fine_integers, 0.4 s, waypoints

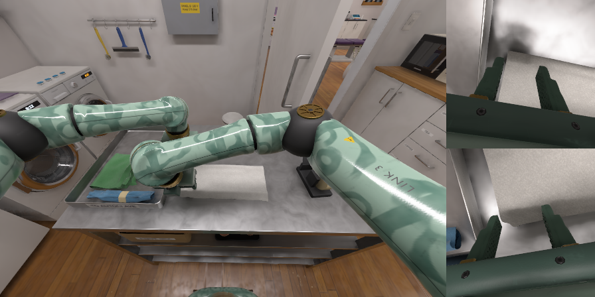R 416 126 53, 31 -5 -95, 1 -100 5, 55. L 529 138 54, 5 0 -100, 0 -100 0, 44. Base. Head 0 45. Camera 163 0 477, 71 0 -71, 0 -100 0
41560,12567,5309,30511,334,4903,5489,52942,13799,5370,-31381,-58,-724,4396,0,0,0,-1,7857

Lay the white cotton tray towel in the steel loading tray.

41625,13087,5203,30515,179,4904,5490,52941,13786,5389,-31395,-98,-746,4396,0,17,1,-13,7860
